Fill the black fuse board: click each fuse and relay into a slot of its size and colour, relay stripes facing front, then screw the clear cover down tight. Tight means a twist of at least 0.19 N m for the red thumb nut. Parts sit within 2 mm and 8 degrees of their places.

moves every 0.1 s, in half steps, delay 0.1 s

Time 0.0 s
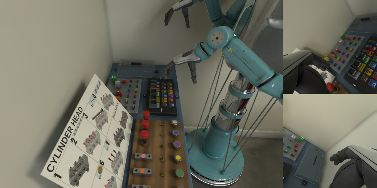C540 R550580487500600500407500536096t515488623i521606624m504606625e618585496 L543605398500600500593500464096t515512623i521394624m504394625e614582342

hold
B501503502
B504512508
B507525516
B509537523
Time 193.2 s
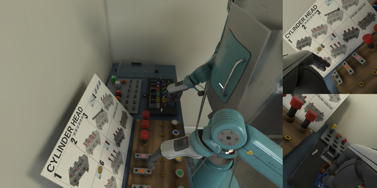C540 R541656416489599501402489518000t514542623i516554626m507545563e616606468 L525627316503600500600497492096t515512623i521394624m504394625e609601282

R502512503t503518492i504478490
R500500500t500501500i500499500
R500496500t500499500i500501500
R500494500t500499500
R498484501t500499499i500501499e493498507
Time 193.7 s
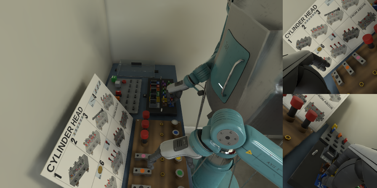C540 R541655416491600502402490518000t514539623i516556627m507545563e616606468 L525627316503600500600497492096t515512623i521394624m504394625e609601282

R496472501t500499499i499503499
R488454503t500492500i498512498m500499504
R472446509t501485501i499516498m500499506
R440462519499498498500t501482501i499517499m500499508
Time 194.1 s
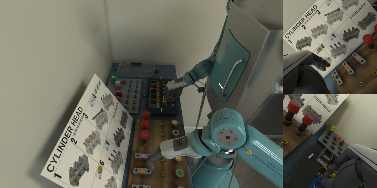C540 R540649416491600502402490518000t514537623i516557626m507545563e615606469 L525627316503600500600497492096t515512623i521394624m504394625e609601282

R412486527499496498500t501489501i500510500m500500504
R398498531501496497500m499500505e420500511
R395500531501496497500m499500504
R396498532499496498500t500499500
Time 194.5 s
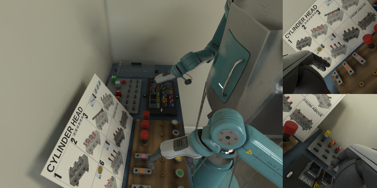C540 R520644422492600501402492516022t515521624i515574625m506544572e597606470 L525627316503600500600497492096t515512623i521394624m504394625e609601282

R398498531499496498500
R396500532499498498500
R396500532499498498500
R398500531499496498500
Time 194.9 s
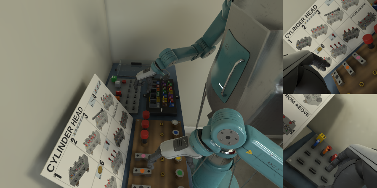C540 R501644428494600501401494513023t515520624i515574625m506544574e586605470 L525627316503600500600497492096t515512623i521394624m504394625e609601282

R398500531501496497500e422474493
R398506531501496497500e422470488
R406516528
R438536519
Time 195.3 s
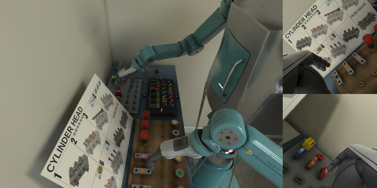C540 R476645436497600500401497510023t515520624i515574625m506544574e565598466 L525627316503600500600497492096t515512623i521394624m504394625e609601282

R472552509
R494548502
R502532499
R502516499
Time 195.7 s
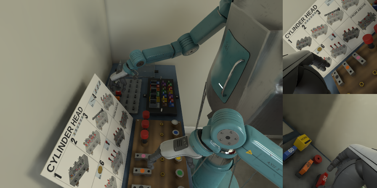C540 R470654438497600500401497510023t515520624i515574625m506544574e563598463 L525627316503600500600497492096t515512623i521394624m504394625e609601282

hold
hold
hold
Rt500505500i500496500
hold
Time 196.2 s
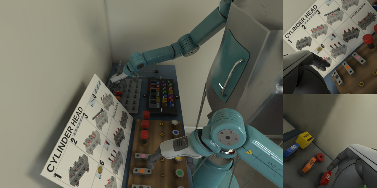C540 R470655438496600500401496510023t515520624i515574625m506544574e563598462 L525627316503600500600497492096t515512623i521394624m504394625e609601282

hold
Rt500504500i500497500
Rt500503500i500497500
Rt500503500i500497500
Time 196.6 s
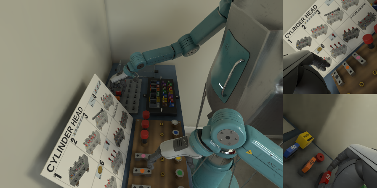C540 R470655438496600500401496510016t515526624i516570625m506544574e563598462 L525627316503600500600497492096t515512623i521394624m504394625e609601282

Rt500499500i500497500
Rt500499500i500501500
Rt500506499i500495499m500500499
Rt501512497i501489497m500500497
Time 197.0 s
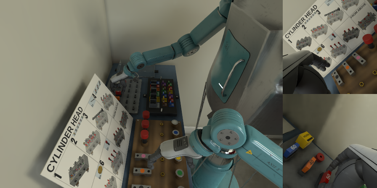C540 R470655438496600500401496510016t515526624i516569625m506544574e563598462 L525627316503600500600497492096t515512623i521394624m504394625e609601282

Rt501516496i501485496
Rm500500497
R500494500m500500497
R500480500m500500497
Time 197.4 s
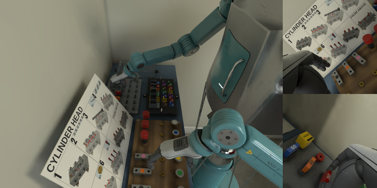C540 R470655438496600500401496510012t515528624i515567625m506544570e563598463 L525627316503600500600497492096t515512623i521394624m504394625e609601282

R503460501m500500497
R507440503m500500497
R530442511
R566460525m500500497
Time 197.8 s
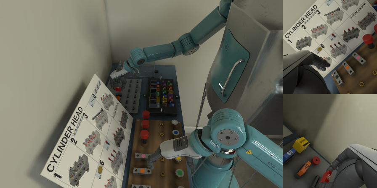C540 R471646438496600500401496510012t515528624i515567625m506544567e565598467 L525627316503600500600497492096t515512623i521394624m504394625e609601282

R594482538e576504569
R603494541
R605500540m500501498
R605502540
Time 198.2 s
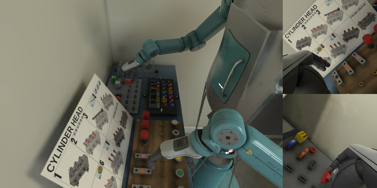C540 R491642446496600501401496510012t515528624i515567625m506544564e583598481 L525627316503600500600497492096t515512623i521394624m504394625e609601282

R606502541
R604502542
R590510535
R569522526499500498500
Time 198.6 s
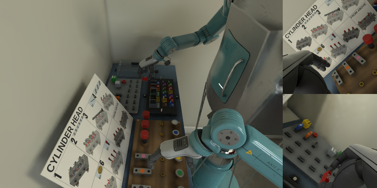C540 R510642453496600500401496510012t515528624i515567625m506545563e599593490 L525627316503600500600497492096t515512623i521394624m504394625e609601281

R543530517
R519528506
R504520502
R500510500
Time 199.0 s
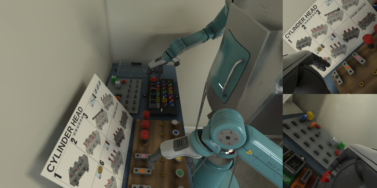C540 R521647457496600500401496510012t515528624i515567625m506545563e608589494 L525627316503600500600497492096t515512623i521394624m504394625e609601281

hold
hold
R502504499t500518494i503483495
R502508499502498499500t502529489i505472490m500500501
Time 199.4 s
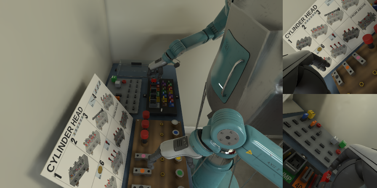C540 R521648457497600500401497510012t515528624i515567625m506545563e608589494 L525627316503600500600497492096t515512623i521394624m504394625e609601282

R500512500t503533486i506468486
R500512500500500500500t504533486i505467486
R501516502m500500499
R501520502
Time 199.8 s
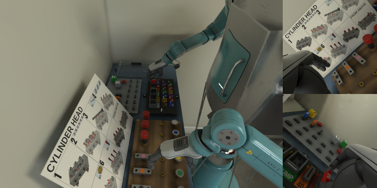C540 R521650457497600500401497510011t514530624i516567625m506545564e608590493 L525627316503600500600497492096t515512623i521394624m504394625e609601282

R503522501
R504522502
R504526502
R504526502
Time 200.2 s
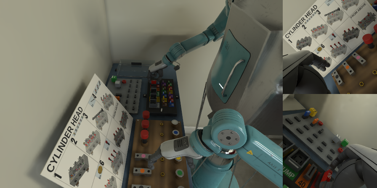C540 R521653457496600500401496510011t514530624i517567625m506545562e609591492 L525627316503600500600497492096t515512623i521394624m504394625e609601282

hold
R504510502
hold
hold
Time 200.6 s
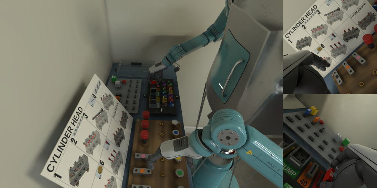C540 R521654457496600500401496510011t514530624i517567625m506545562e609591492 L525627316503600500600497492096t515512623i521394624m504394625e609601282

R503510501t506536483i505463482
R503512501t507539481i506461480
R504516502i506460479
R504518502t507539480
R505520504
Rt507540480i507460480
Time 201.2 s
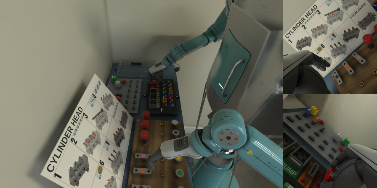C540 R521655457496600500401496509010t514530623i516567625m506545562e609591491 L525627316503600500600497492096t515512623i521394624m504394625e609601282

hold
hold
R504520502
R504524502
R504526502
R505530504
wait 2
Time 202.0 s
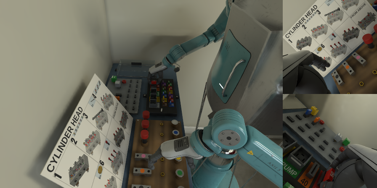C540 R521655457496600500401496509010t513530623i515567625m506545562e609592491 L525627316503600500600497492096t515512623i521394624m504394625e609601282

R502514503t505531487i505469487
R500500500t502511497i502489497e495496506
R500498500t500499500i499500500e495494506
R500494500t500499500i499501500e498496501
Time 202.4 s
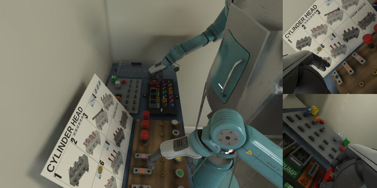C540 R521654457497600500401497510012t514529624i516568625m506545562e608591492 L525627316503600500600497492096t515512623i521394624m504394625e608602282

R500484500t500499500i500502500e501494504
R497470499t500498500i500501500
R488454493t500493500i500505500m500500502
R475446485t501491500i500505500m500499506
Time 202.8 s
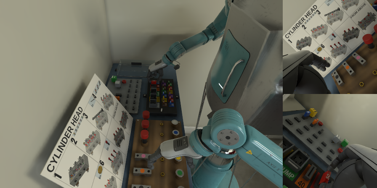C540 R520648456497600500401497510017t513525624i515571625m506545563e607590494 L525627316503600500600497492096t515512623i521394624m504394625e609601281

R448460470i500503500m500499508
R421482452t501497500i500499500m500499507
R408496444t501500500m500500506
R407498442t501501501i500499500
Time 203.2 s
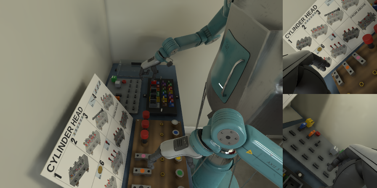C540 R506643448497600500401497510024t514519624i515573625m506543571e593597485 L525627316503600500600497492096t515512623i521394624m504394625e609601282

R407500442
R407500442m500500501
R407500442m500500501
R408502444
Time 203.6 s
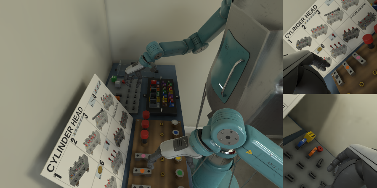C540 R488643437497600500401497510023t515520625i515573625m506543574e579600474 L525627316503600500600497492096t515512623i521394624m504394625e609601282

R412512446
R421524452
R450542469
R481556486e486498476
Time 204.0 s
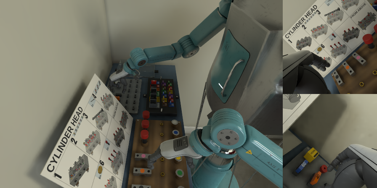C540 R470648426498600500400498510023t515520625i515573625m506543574e560599457 L525627316503600500600497492096t515512623i521394624m504394625e609601282

R497550499
R501532502
R501516502
hold
